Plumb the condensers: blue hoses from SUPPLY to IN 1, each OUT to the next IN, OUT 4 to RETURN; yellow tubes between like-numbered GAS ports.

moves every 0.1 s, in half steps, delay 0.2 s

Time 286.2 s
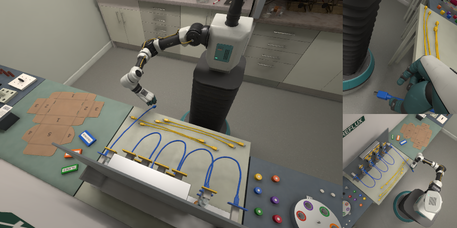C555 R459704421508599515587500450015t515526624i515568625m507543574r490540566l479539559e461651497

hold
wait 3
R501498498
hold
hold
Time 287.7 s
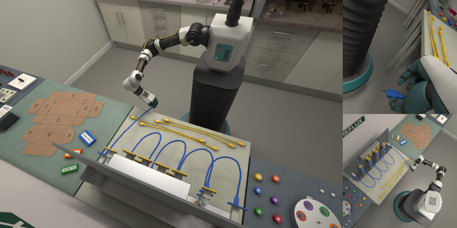C555 R461715425514599507589491455015t515526624i515568625m507543574r490540566l479539559e463652500

R500512489500500500500t500501500
R499506493t500508499i501493499m500500499
R500502496t500505500i500496500m500501500
R502500501t500504500i500497500
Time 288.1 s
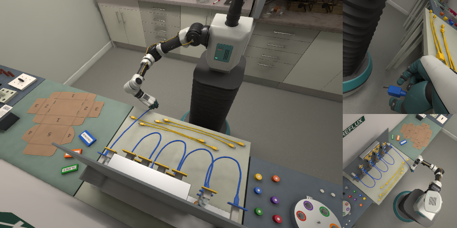C555 R461720423514599506589490455014t515526624i515568625m507543574r490540566l479539559e466660497

R503500503t500503501i500498501m500500501
Rt500504500i500497500
Rt500505500i500496500
Rt500506500i501495500
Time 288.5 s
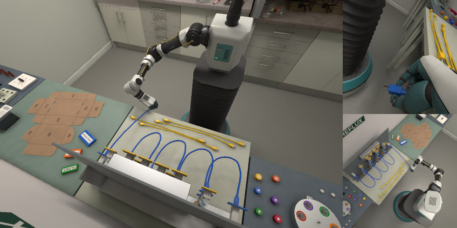C555 R461721423514599507589490455006t515532625i515563625m507544574r490540566l479539559e467662497

Rt500507498i501493498m500500499
Rt502518493i503482493m500500497r500501498l500501498
Rt503528487i505472487r500500497l501500497
Rt503529486i505472487m500500497r500500497l501501497
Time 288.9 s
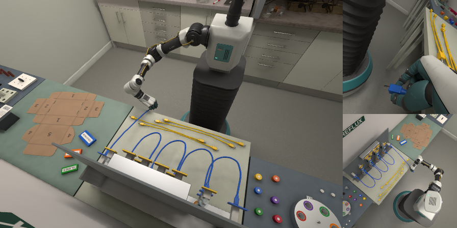C555 R461721423514599506589490455003t515535625i516561626m507543574r490540566l479539559e467662497

R503492499t503530486i505471486m500500497r500500497l501501498
R503474499i505471486m500500497r500500497l501500498
R503450497500502500500t504529487m500500497r500500497l500500498
R503428493500504500500m500500497r500500497l500500498
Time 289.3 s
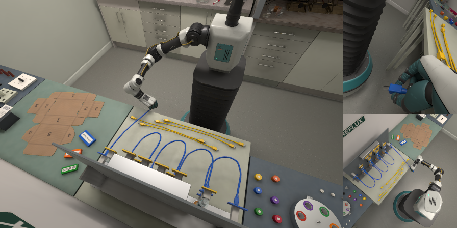C555 R461720423514599507589490455001t515536624i517561625m507544570r490540562l479540556e467661497

R503420477500514500500
R506426448503530499500m500500497r500501497l500501498
R508434423503544497500
R507438405504554495500
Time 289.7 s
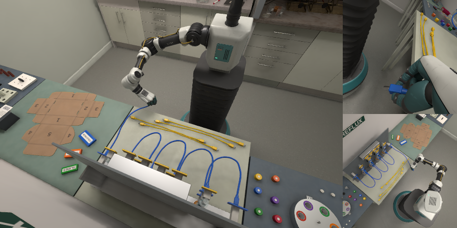C555 R461705419514599506585491448001t514536624i516561625m507544566r490540559l479540553e461649499

R507442400502560495500m500501498r500501499l500501499
R506442398501562492500
R504442401500560489500
R503444405500560489500r499502499
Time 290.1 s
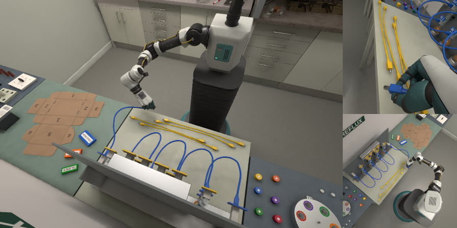C555 R463693399520598502557490419001t515536624i516560625m507544564r490541557l478541551e461654493

R501444409499560488500
R498446410497560488500
R496448415495560487500
R495450421492560488500
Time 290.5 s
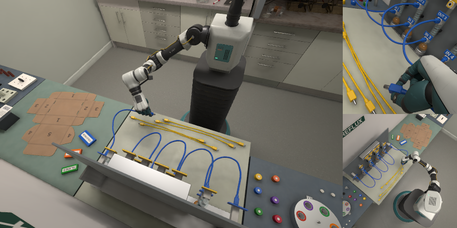C555 R463681378527596491516486402001t516536624i516560625m507545563r490543556l478542551e467667478

R493452427490560487500
R492456435491558485500
R491460441492558483500
R488464447492558483500
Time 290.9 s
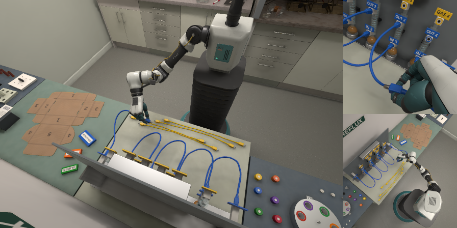C555 R461671361529592473471482406001t516536624i516560625m507545563r490543556l478542551e477677460

R488470453491558485500
R486476461491558485500
R485480465491558485500
R483486469493558486500
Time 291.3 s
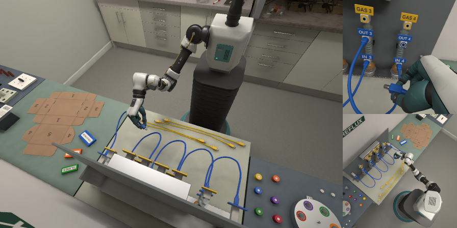C555 R458663349525586455433482428001t516536624i516560625m507545563r490543556l478542551e490681442

R482492470495558487500
R482498472495558487500
R482502470497560488500
R482506470498562490500
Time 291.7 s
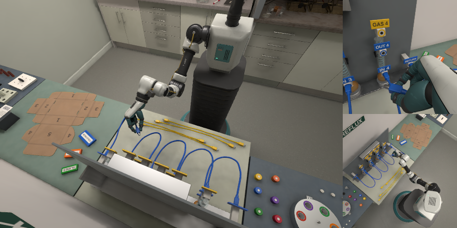C555 R453660341513580442407489464001t516536624i516560625m507545563r490543556l478542551e503680428

R481506468497562492500
R482506466499560493500
R483504464498558495500
R485500460497550497500
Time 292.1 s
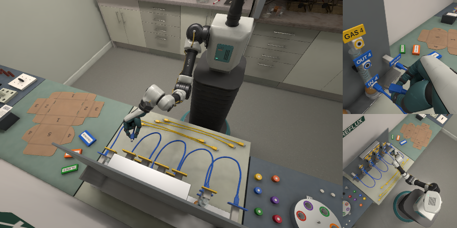C555 R448662334492578438400496508001t516536624i516560625m507545563r490543556l478542551e513674417

R483498460496536498500
R483496460498520499500t502530486
R488498464
R491496472
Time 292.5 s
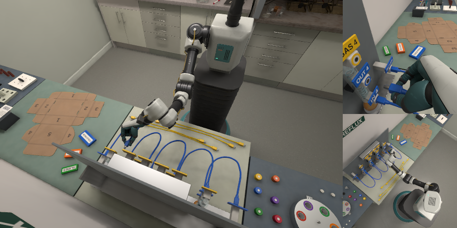C555 R443663325475578442408500539001t516536624i516560625m507545563r490543556l478542551e515663407

R493496482
hold
hold
hold
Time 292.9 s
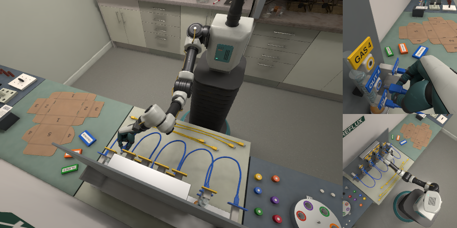C555 R441663319475578443409500540001t515536624i516560625m507545563r490543556l478542551e513655403

hold
R500496496
R498496490503502499500
R496494489
R498494490
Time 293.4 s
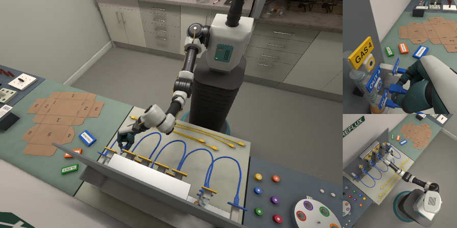C555 R441663319475578443408500540001t515536624i516560625m507545563r490543556l478542551e512654403

R498494490
R499496493
hold
R503496499500500500500
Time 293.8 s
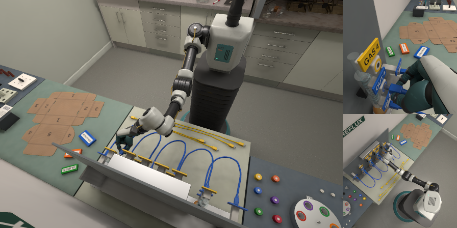C555 R439663316475579444409500541001t515536624i516561625m507545563r490543556l478542551e511650401

R503496499
hold
R503496499
R502496495
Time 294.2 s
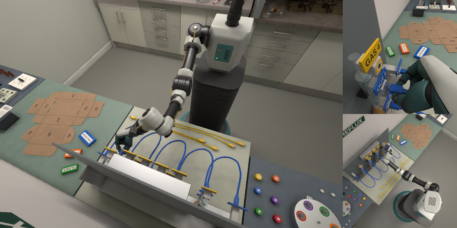C555 R439663316474579444409500541001t514536624i516561625m507545563r490543556l478542551e511649400

R502496490
R502496486
R504498482t506529487
R504498482
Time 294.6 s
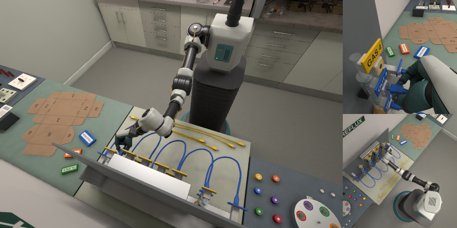C555 R439663316474579444409500542001t513537624i515561625m507545563r490543556l478542551e511648400

R506498481
R505496483
hold
hold
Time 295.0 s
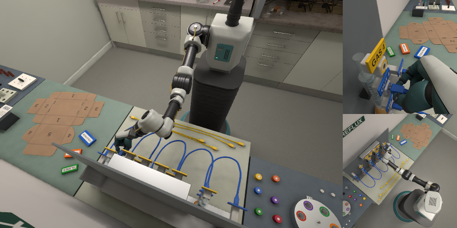C555 R439663314474579445409500542001t512537624i515562625m507545563r490543556l478542551e510644399

R504496491t506530485i506468484
R503496497t505524489i505474489
R503498499t502508497i502491497
R502496501t500499500i500501500
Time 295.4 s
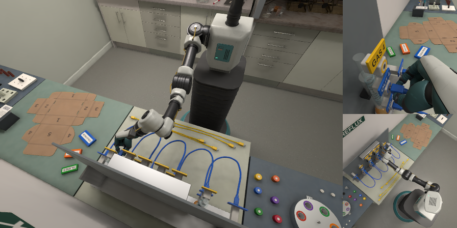C555 R439663314474579445409500542001t512538623i515562625m507545563r490543556l478542551e511644399

R504496506497492501500t500497500i500503500
R505498513495484502500t500495500i500504500
R506498522495478502500t502492500i500504500m500498503r500498504l501498502
R508496527493476501500i500502500m500498507r500499503l500499503
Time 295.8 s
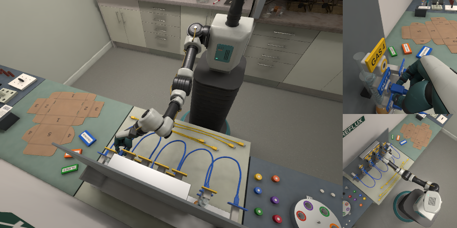C555 R439663315476578443408500538005t512535624i515565625m507545563r490543556l478542551e511648400

R508494526493478501500t502496501i500499500m499499509r500498507l501498506
R508496521495480502500t501504501i500495500m499501508r500499508l501499507
R505498513497486501500i500495500
R504498506497492501500t501505500i500495500
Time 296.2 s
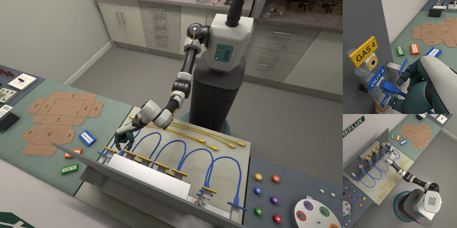C555 R440663319485575436403500523012t514528624i515567625m506543571r490541562l479540556e511660406

Rt500505500i500494500
R504496502500500500500t500505500i500494500
Rt500503499i500496499
Rt501514495i502486495m500500498r500500498l500500498
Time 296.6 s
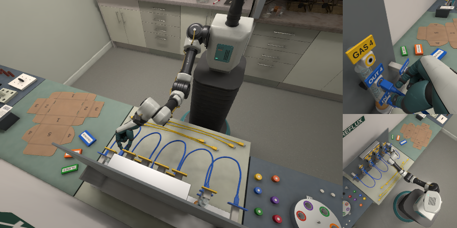C555 R440663321488574434402500518002t515535625i515560626m506544574r490541566l479539560e510664409

R502494496t501504499i501496499m500500499r500500499l500500499
R501490492t501509497i501490497m500500498r500500498l500500498
R501490487t502517494i503483493m500500497r500500497l500500497
R503494484t503521492i504479491l501500497
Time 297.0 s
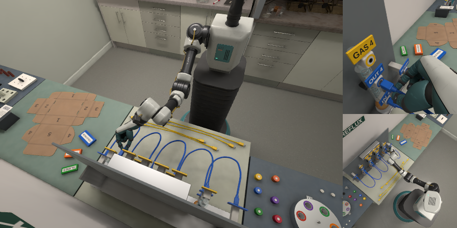C555 R440663320488575434402500518000t515537624i516557625m506544573r490541565l479539559e510663409

R503498477t503520493i504481492m500500497r500500497
R503498473t502519493m500500497r500500497l501501498
R502498470t502518493i502482492m500500497l500501498
R506494467t498517494i497483493m500500497r500501497l500500498
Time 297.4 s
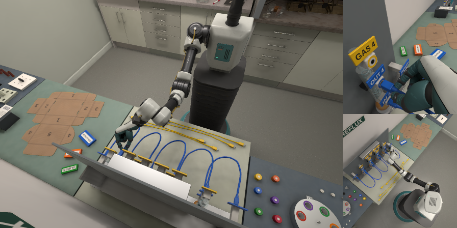C555 R440662320487575435402500519000t517538624i520557626m506544570r490541562l479539556e510661407

R506494467t499516494m500500497l500501498
R505500474m500500497r500501497l500501498
Rt502515495i503484494m500500497l500501498
Rt502514495i503485494r500501498
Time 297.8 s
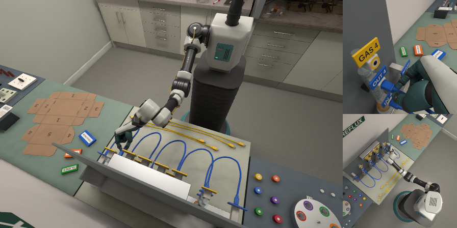C555 R440662319487575435402499520000t514538624i516557625m506544565r490541558l478541552e510659406

R504500476m500501498l500501499
R505498489498498499500t502508497i502491496m500500502r500500501l500500501
R505496502500500500500t501496499i500502499m500497504r500499504l500499503
R506492507t500489501i499509500m500499509r500500506l501498507
R509482510t500487501i499510501r500499504l501498506
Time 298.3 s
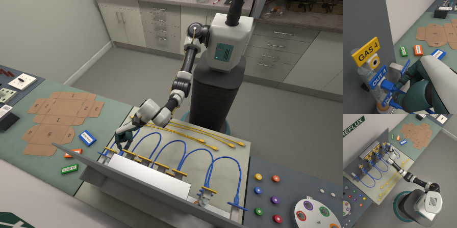C555 R440662319487575435402500520000t515538623i516558625m506545564r490542557l478541552e510660406

R509462519t500491501i499509501m500501505r500500502
R510450531497498501500i500503500r500500502l500500502
R513468550493486501500m500500502r500500502
R518502567489476504500i500499500r500500502
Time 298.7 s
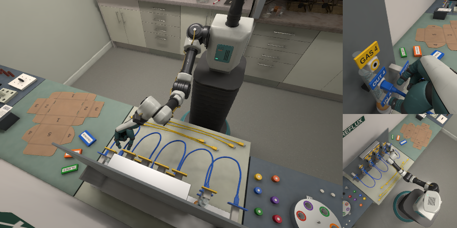C555 R441658321487575435402499519015t515526624i515569626m506544573r490541562l479539558e510661407

R521522581486470507500r500500502
R524530594483468510500
R528534595483468510500r500499501
R526530584487472510500r500499501
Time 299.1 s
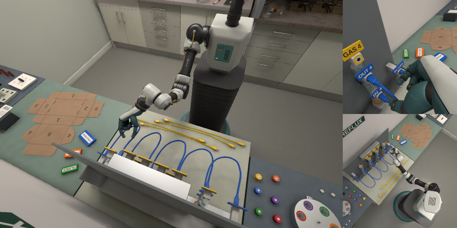C555 R445659336496569428400497502015t515525624i515569626m506544574r490541565l478539559e509674418

R522524564490476509500
R515514540493484506500
R510508522497492503500
hold
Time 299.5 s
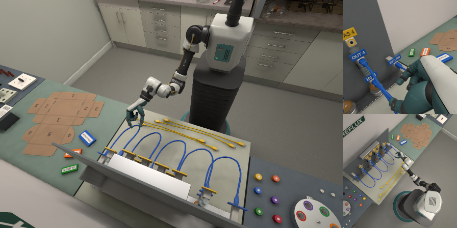C555 R450665352506562422402489484015t515525624i515568626m506544574r490540566l478540559e505690444

hold
hold
hold
hold
hold
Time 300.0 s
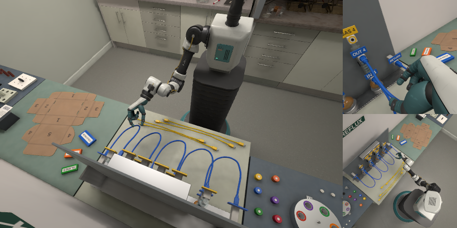C555 R451666353507561421402488482015t515525624i515568626m506544574r490540566l478540559e504691449

R504496502
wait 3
B500503501
B499510502
B497519504
B496529507
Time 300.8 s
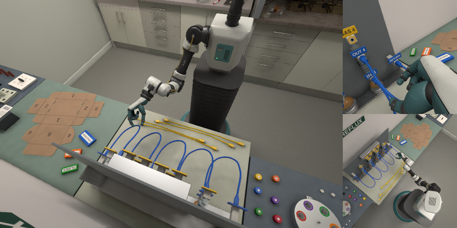C555 R451666353508561421402489482015t515525624i515568626m506544574r490540566l478540559e504691449

R511492500 B495536509
B495543510
B494550512
B493555513
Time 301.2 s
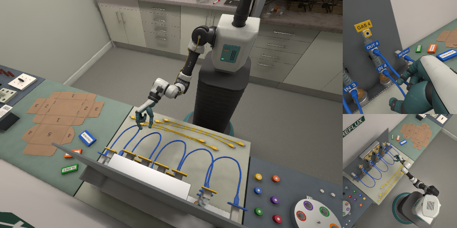C555 R464666348509561421403488480015t515525624i515568626m506544574r490540566l478540559e516692444

B492559514
B491563515
B491565516
B491565516
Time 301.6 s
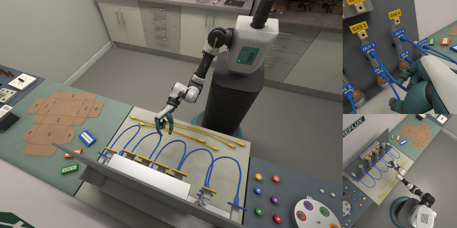C555 R491666338512561422404489476015t515525624i515568626m506544574r490540566l478540559e539691437

B491565516
B492563515
B492560514
B492556513
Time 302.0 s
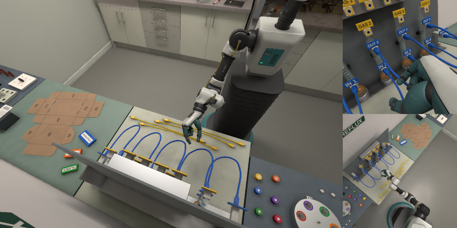C555 R525666327516561423405488472015t515525624i515568626m506544574r490540566l478540559e567691428

B493550512
B495545511
B495539510
B496530507
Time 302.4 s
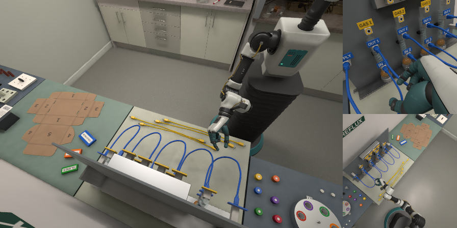C555 R554666319519561423406488468015t515525624i515568626m506544574r490540566l478540559e592691422

B497522505
B498513503
B499505502
hold
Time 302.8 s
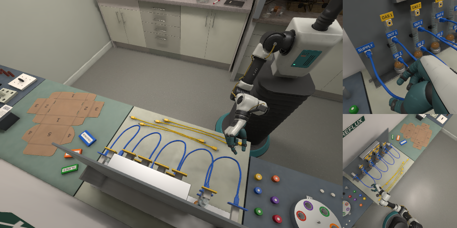C555 R571666315520561424407488466015t515525624i515568626m506544574r490540566l478540559e606691419

hold
hold
hold
hold
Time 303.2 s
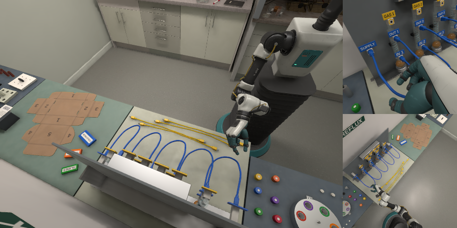C555 R572666315521561424407489465015t515525624i515568626m506544574r490540566l478540559e608691418

hold
hold
R503498503
R504508515501494503500
